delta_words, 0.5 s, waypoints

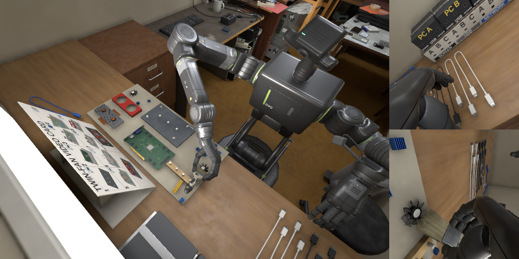R 79 657 281, -44 69 -57, 86 14 -49, 33, tips 15 23 124, 21 71 125, 4 70 126, -12 68 122, -28 68 109. L 437 574 160, 0 100 0, 66 0 75, 96, tips 15 12 123, 21 -106 124, 4 -106 125, -13 -107 122, -28 -104 102. Base. Camera 1531, 7 81 58, 100 -9 0

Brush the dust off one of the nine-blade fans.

R left 2 up 6 away 36 tipnear 6 cw 19 tipright 6 close 15t502533488i500483496m500488496r500496499l500500500 L right 0 tipaway 0 B500500500
